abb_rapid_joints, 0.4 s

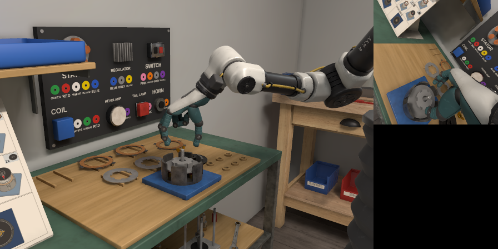R joints -8 48 118 25 -70 38, 420 -417 128, 1 -2 -100, 96 -26 1, 58, tips 15 10 125, 24 83 126, 6 83 126, -10 40 61, -21 37 59. Torso joints 437. Base. Camera 506 402 405, -11 -95 -27, -99 12 1
MoveAbsJ [-8.4,47.9,117.8,25.1,-70.1,37.6], vmax, fine, tool0;
g_MoveTo 57.8;
Set_thumb [14.7,10.4,124.7];
Set_index [23.8,83.0,126.0];
Set_middle [6.5,83.4,125.9];
Set_ring [-9.5,40.0,60.9];
Set_little [-21.0,37.4,58.5];
Set_torso [436.6];
Set_base [0.0,0.0,0.0];

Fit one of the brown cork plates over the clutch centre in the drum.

MoveAbsJ [-8.4,48.1,117.6,25.4,-69.9,37.6], vmax, fine, tool0;
g_MoveTo 57.0;
Set_thumb [14.7,11.0,124.7];
Set_index [23.8,82.8,125.0];
Set_middle [6.1,82.2,124.9];
Set_ring [-9.5,40.0,63.7];
Set_little [-21.0,38.6,59.5];
Set_base [1.6,-1.6,0.0];
